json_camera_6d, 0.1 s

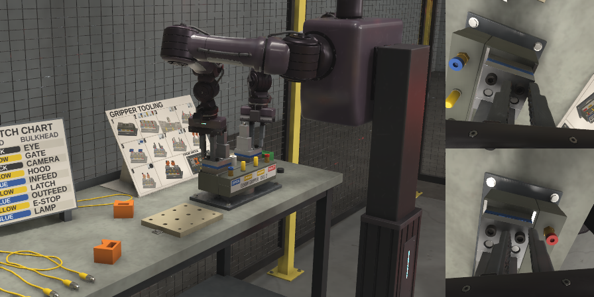R 114 -19 2111, -4 98 17, 95 9 -31, 21. L -46 17 1968, 2 94 33, -92 -11 37, 20. Base. Camera 657, 1 -97 -25
{"right": {"position": [0.114, -0.019, 2.111], "rotation": [0.322, -0.148, 0.935, 0.946, 0.092, -0.311], "gripper": 0.021}, "left": {"position": [-0.046, 0.017, 1.968], "rotation": [-0.389, 0.314, -0.866, -0.921, -0.112, 0.372], "gripper": 0.020}, "base": [0.000, 0.000, 0.000]}

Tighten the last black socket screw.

{"right": {"position": [0.113, -0.019, 2.111], "rotation": [0.058, -0.164, 0.985, 0.998, 0.033, -0.053], "gripper": 0.007}, "left": {"position": [-0.046, 0.018, 1.968], "rotation": [-0.129, 0.335, -0.933, -0.992, -0.046, 0.121], "gripper": 0.007}, "base": [0.000, 0.000, 0.000]}
